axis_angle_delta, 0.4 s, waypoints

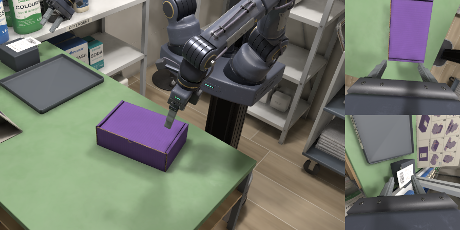R 417 -596 137, 77 0 -64, 64 -6 77, 46. L 550 170 183, 5 -20 -98, -97 -24 0, 86. Base. Camera 1268 660 881, -64 -44 -63, -62 78 8

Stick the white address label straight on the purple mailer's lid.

right position: -0.1 -3.6 -1.8; rotation: -0.60 -0.75 0.28 4.4
left position: 0.0 0.0 0.0
base: 0.0 0.0 0.0
